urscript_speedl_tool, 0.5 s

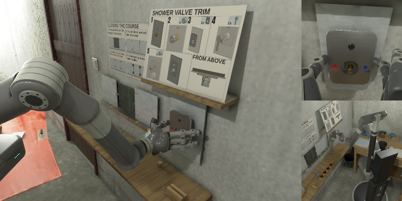R 124 454 802, 75 -3 66, 66 0 -75, 113, tips 0 -72 176, 30 108 170, 0 64 178, -30 96 176. Base. Camera 749, 0 37 93, 100 0 0

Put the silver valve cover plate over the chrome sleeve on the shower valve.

speedl(in_tool([0.000, 0.000, 0.025, 0.00, 0.00, 0.00]), a=5)
rq_move(90)
set_thumb([0.000, 0.000, 0.000])
set_index([0.000, 0.000, 0.000])
set_middle([0.000, 0.000, 0.000])
set_ring([0.000, 0.000, 0.000])
set_base([0.000, 0.000, 0.000])
